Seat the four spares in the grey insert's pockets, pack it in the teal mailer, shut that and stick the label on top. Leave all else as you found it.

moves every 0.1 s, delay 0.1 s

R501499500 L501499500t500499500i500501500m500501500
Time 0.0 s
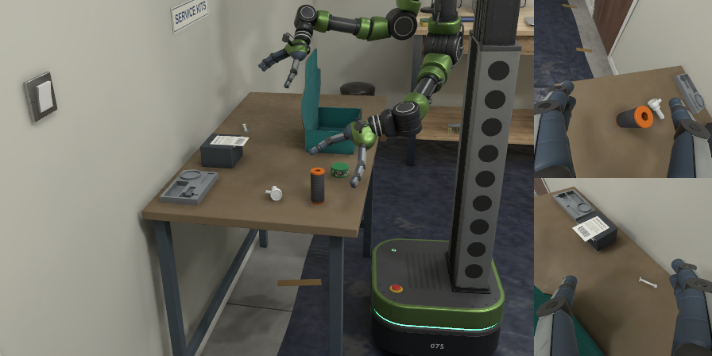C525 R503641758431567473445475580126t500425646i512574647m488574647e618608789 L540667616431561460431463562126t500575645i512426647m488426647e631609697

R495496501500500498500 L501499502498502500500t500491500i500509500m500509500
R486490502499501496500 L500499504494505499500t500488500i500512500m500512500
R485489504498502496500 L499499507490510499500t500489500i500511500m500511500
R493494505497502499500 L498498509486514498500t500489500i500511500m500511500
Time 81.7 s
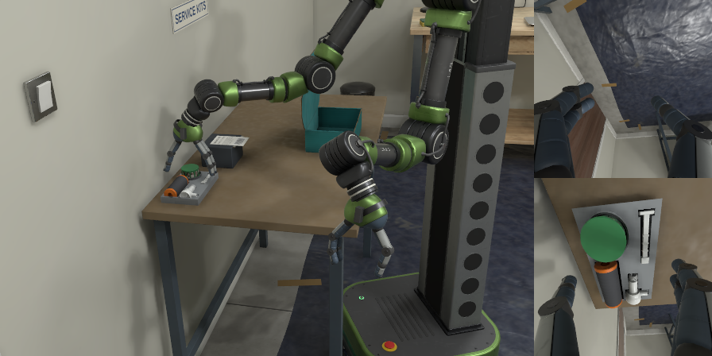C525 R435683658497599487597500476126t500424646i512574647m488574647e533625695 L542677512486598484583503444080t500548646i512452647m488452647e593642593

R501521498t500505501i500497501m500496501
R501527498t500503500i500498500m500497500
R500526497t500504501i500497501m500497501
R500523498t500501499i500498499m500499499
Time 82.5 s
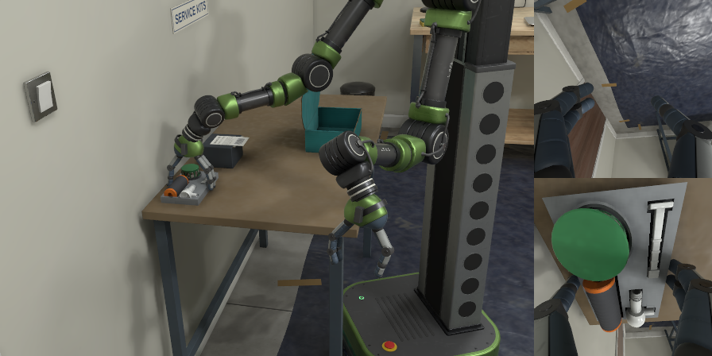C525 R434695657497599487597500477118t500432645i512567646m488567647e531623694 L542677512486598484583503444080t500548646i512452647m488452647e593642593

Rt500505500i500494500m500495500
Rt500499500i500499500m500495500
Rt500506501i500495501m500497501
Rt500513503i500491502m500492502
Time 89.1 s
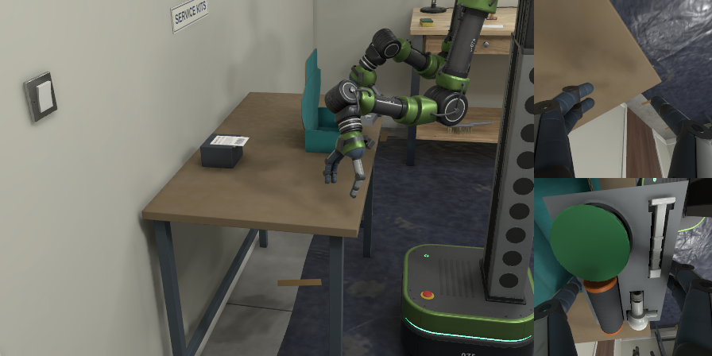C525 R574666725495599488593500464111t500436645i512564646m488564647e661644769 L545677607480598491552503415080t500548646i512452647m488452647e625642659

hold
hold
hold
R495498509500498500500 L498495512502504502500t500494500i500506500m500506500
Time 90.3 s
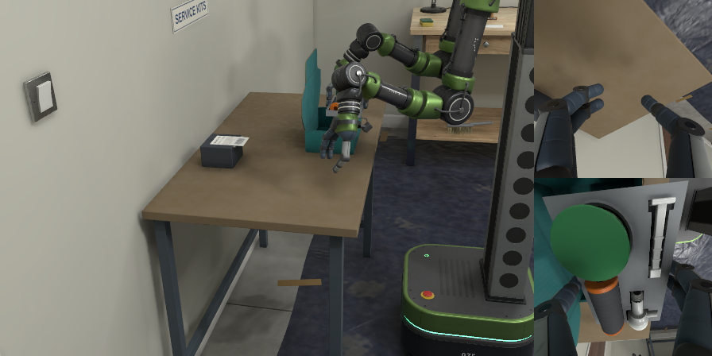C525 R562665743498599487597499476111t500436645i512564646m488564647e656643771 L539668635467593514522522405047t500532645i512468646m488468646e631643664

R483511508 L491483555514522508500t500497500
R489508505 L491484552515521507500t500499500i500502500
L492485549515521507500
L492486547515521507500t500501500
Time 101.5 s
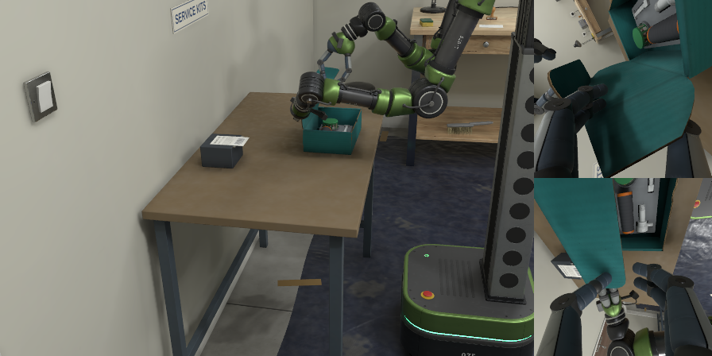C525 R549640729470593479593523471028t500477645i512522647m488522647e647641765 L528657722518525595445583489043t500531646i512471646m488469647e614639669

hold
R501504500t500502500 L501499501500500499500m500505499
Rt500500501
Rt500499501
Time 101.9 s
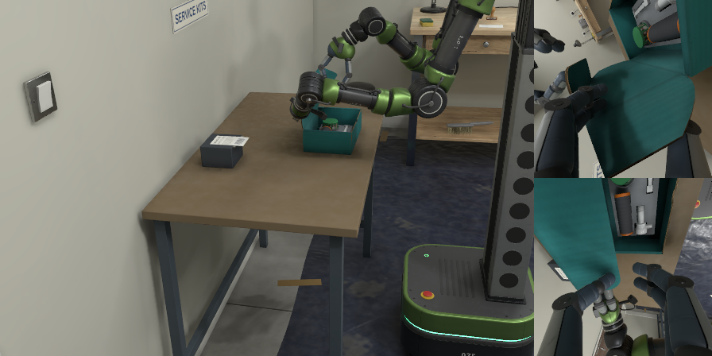C525 R550643729471593479593523471024t500481644i512522647m488522647e649641766 L528657722518524595445583489043t500531646i512471646m488471647e614639669

Rt500498501 Lt500498499
Rt500498501
R499499501t500497501 Lt500497499
R494488502500502500500 Lm500504499
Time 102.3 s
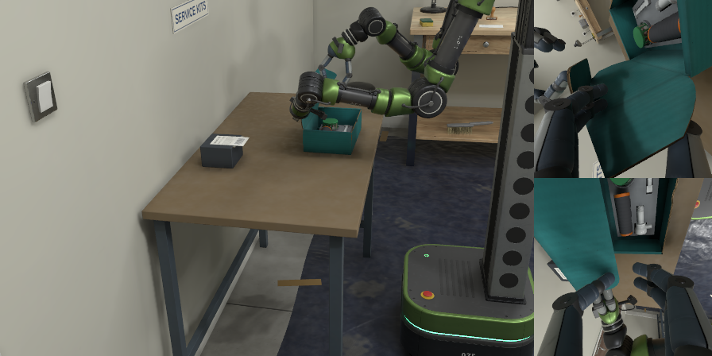C525 R550643729471593479593523471025t500480645i512522647m488522647e649641766 L528657723518524595445583489043t500531645i512471646m488471647e614639669

R488476504500503500500t500497501
R481465505500504500500 Lt500497500m500503499
R477459510t500498501i500499500m500499500 L501499500500500501500
R477457524498502499500t500504499i500496499m500496499 L500499500501502504500t500497500m500502499
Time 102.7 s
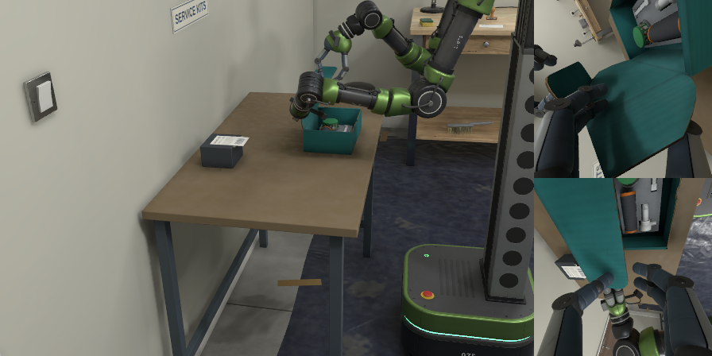C525 R546636730470593479592523469027t500478645i512521647m488522647e644640764 L528657723518524595445583489042t500531645i512471646m488473646e614639669

R481457539496500499500t500510497i500493498m500493498 L499499500502504509500t500497500
R487462555494499498500t500515495i500489497m500489497 L497498501503506514500m500501500
R493468565493498498500t500511496i500492497m500491497 L496497500503508518500t500499500i500504500m500503500
R497475571491498498500t500494502i500503501m500502501 L496495498499507520500t500501500m500502501
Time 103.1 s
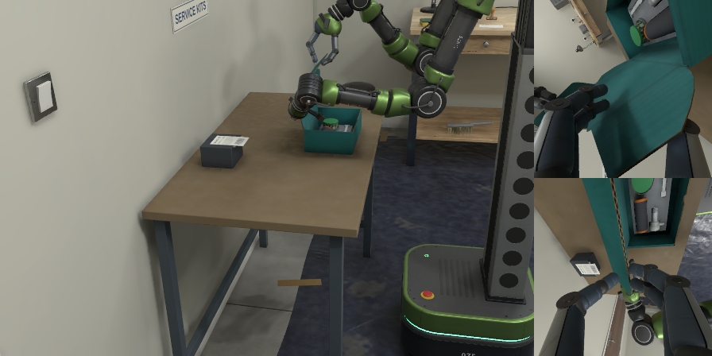C525 R539623741472593476592520467009t500489642i512515645m488514645e633636764 L527657722520524595437577494039t500529645i512471646m488474646e613639669

R501482574489498499500t500490504i500506503 L496493494495506521500i500504500
R505492575487499499500i500506503 L497491491491505522500t500496499i500501500
R508504574485500500500m500503501 L497489490489504522500t500492498i500502499m500502499
R512518571484502500500 L498489489487504522500t500499500i500501500m500501500
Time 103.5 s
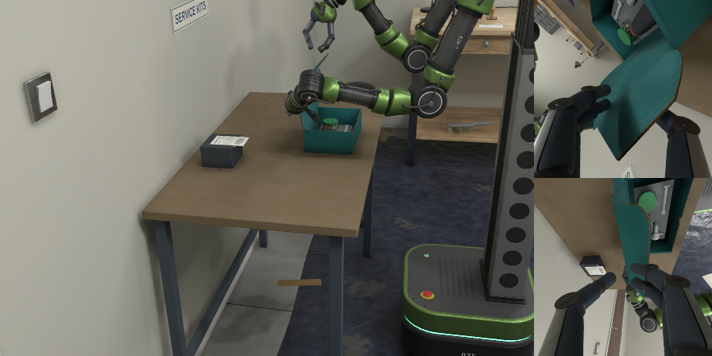C525 R539618764474590464593514467020t500481645i512518647m488518646e629634775 L526655720520533592421561495035t500528645i512475646m488476647e614639669

R515529567484504500500 L498489489487504521500t500498500i500503500m500504500
R518539562484506500500 L498489490487505521500t500499501
R518545556486508499500 L498490491487507520500t500497501i500504501m500504501
R517547547487508499500 L498491492487508520500t500496500i500504500m500503500
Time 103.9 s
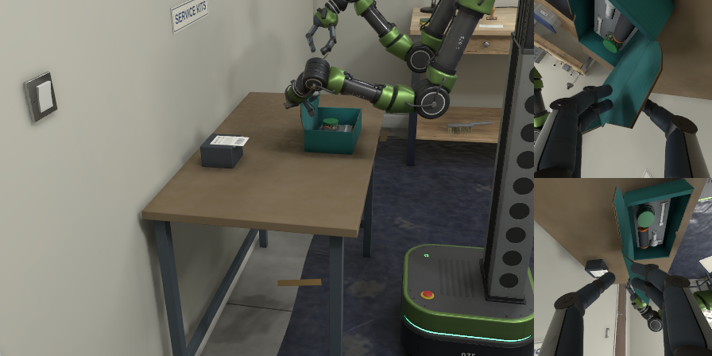C525 R544629786472581449592507460021t500481646i512518647m488518646e640639786 L524652717514552584408538493028t500524645i512478646m488480647e616640669

R513546535490508499500 L498492493486509519500t500498500i500501500m500501500
R506542518 L498492493486509519500t500496499i500502499m500504499
R500536502496504500500 L499492493486509519500t500498500i500502500m500501500
R495530491 L499493493487509518500i500502500m500502500
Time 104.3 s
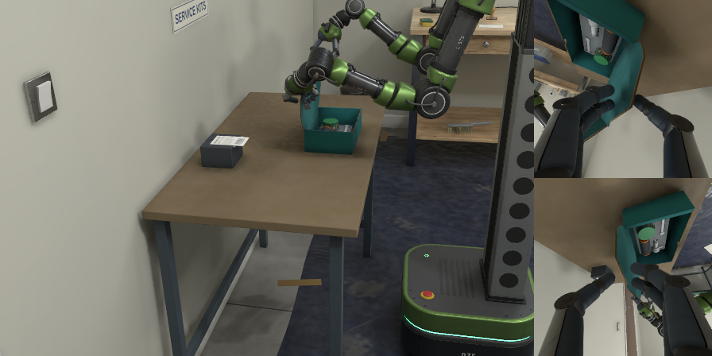C525 R547643794469576444589502454021t500481646i512518647m488518646e649641786 L523650714510566574401517498022t500520645i512481646m488483646e616640670

R494524487 L499494493488509517500t500496499i500504499m500503499
R496515489500500500500 L499494495491507513500t500499500i500501500m500501500
R498508494 L500496496493505510500t500500501m500498500
L500497498496503506500t500502501i500499501
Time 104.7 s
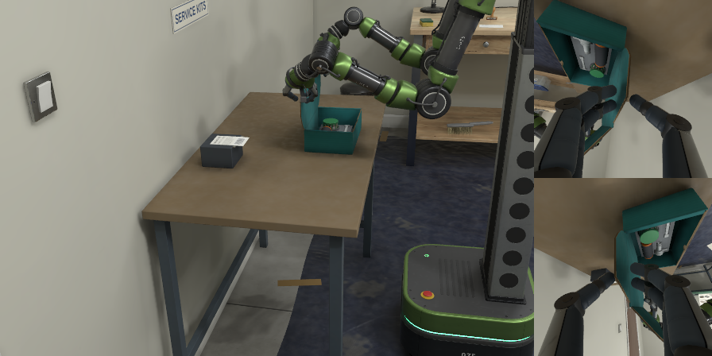C525 R545649791469576443588501453021t500481646i512518647m488518646e651642784 L523649712505574567400503504018t500518645i512483646m488484646e617640670

hold
hold
hold
hold
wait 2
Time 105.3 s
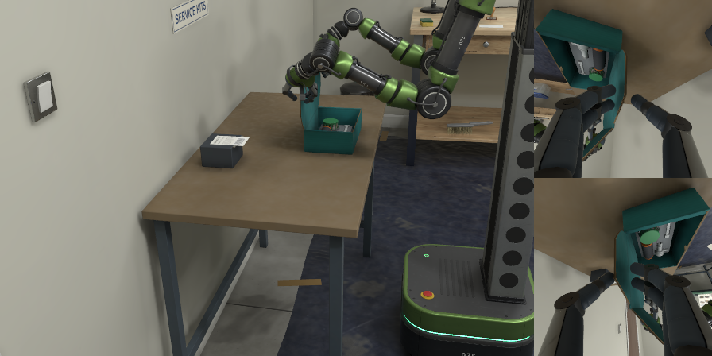C525 R545649791469576443588502453021t500481646i512518647m488518646e651642784 L523648712503576565400499506021t500520646i512482647m488481646e618640670

L501499499
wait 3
R498498499500499498500t500505500i500494499m500496500 L502499498499499499500t500495500i500505500m500505500
R495498498500497496500 L502500496499497497500
R495498498500498496500t500505500i500494500m500496500 L503500496t500495500i500505500
Rt500505500i500495500m500496500 L503500498500497498500t500495500i500505500m500505500
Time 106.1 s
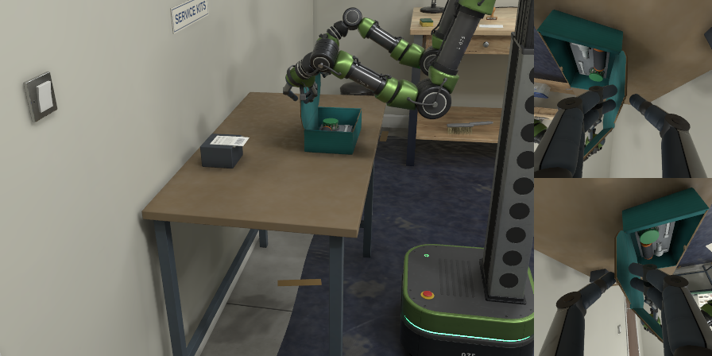C525 R544649791471577443589500455013t500484646i512514646m488515646e648641785 L523648711503577564400501505014t500516646i512485647m488485646e617640670

R500499499500501499500t500505500i500495500m500496500 Lt500495500i500505500m500505500
R502499499500502500500t500505500i500495500m500496500 L503499499500498500500t500495500i500505500m500505500
R503499499t500505500i500495500m500495500 L503499499500498500500t500495500i500505500m500505500
R503499499500503500500t500505500i500495500m500495500 L503499499500497500500t500495500i500505500m500505500
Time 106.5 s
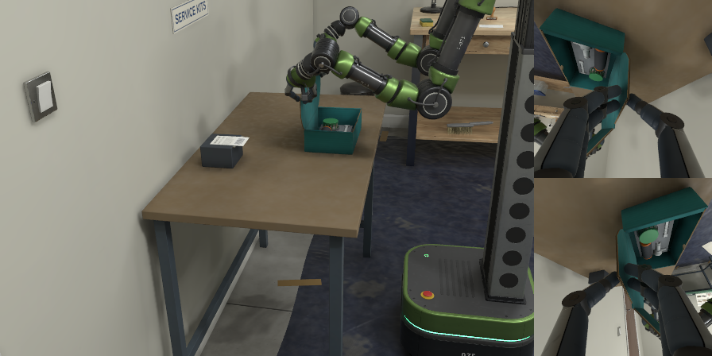C525 R543649790472577443589498454003t500490646i512509647m488512647e648641785 L523648711503577564400502502004t500511646i512491647m488490647e618640670

R506499498500510501500t500504498i500497499m500497499 L506499499500490501500t500498499i500501499m500501499
R510499496500517501500t500511494i500492496m500491496 L510500499500483501500t500491495i500506497m500507496
R513500494500523502500t500519488i500486492m500485492 L514500499500477501500t500483490i500511494m500513493
R515499493501525502500t500520488i500486492m500484492 L516499500500475501500t500479487i500515492m500518491
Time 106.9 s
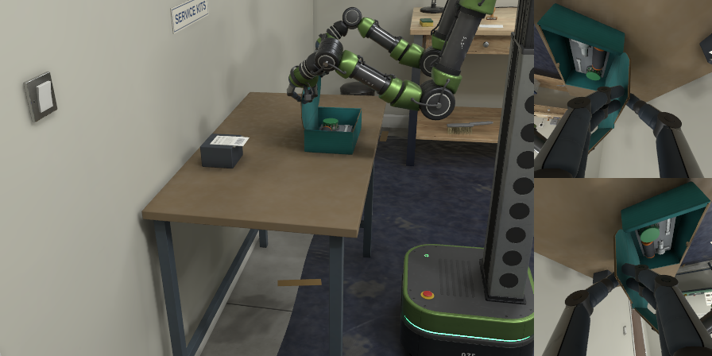C525 R544649790467577445585498447000t500492645i512506646m488511647e651642783 L524649711497577564400501494000t500509646i512494646m488490647e622641670

R514498492500527501500t500520489i500485493m500483492 L516498501500474501500t500480489i500514493
R513498491499527500500i500486493 L516498502501473500500
R512499489498527499500 L515499504501473499500t500481490
R511499488498527499500 L516499505502472498500
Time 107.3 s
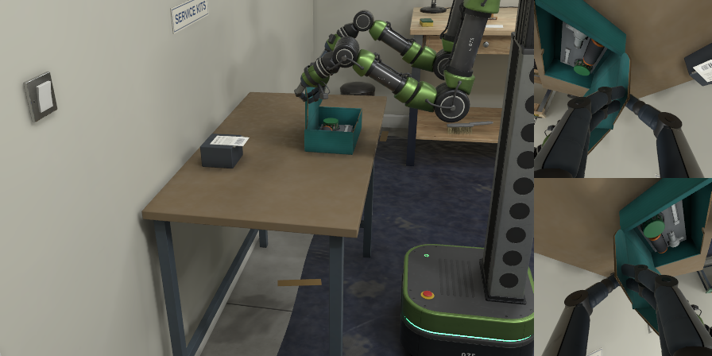C525 R548649788453577456567499426000t500493644i512505646m488510646e661644779 L528648711480577561405501467000t500508644i512495645m488491646e633644670

R511500486498527500500 L517500507502473498500
R511499484498527500500 L518500509502473499500
R512500481498527502500 L518500511503473500500
R511501480497527503500 L519501513504473501500
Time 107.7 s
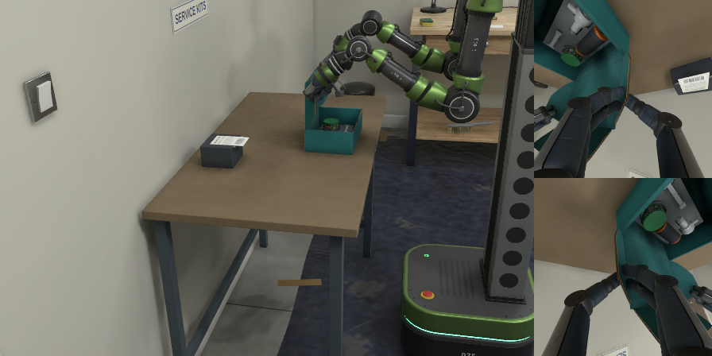C525 R552649784442576472540497408000t500493644i512506646m488509646e669645776 L534649712462576553421503439000t500508644i512495645m488492646e643645670

R512503477497526506500 L521502514506474503500
R513504476497524509500i500484493m500487494 L523505516507476506500
R517508475497520514500 L526508514509480511500m500514494
R520512476498515518500i500482491 L528512512510485516500
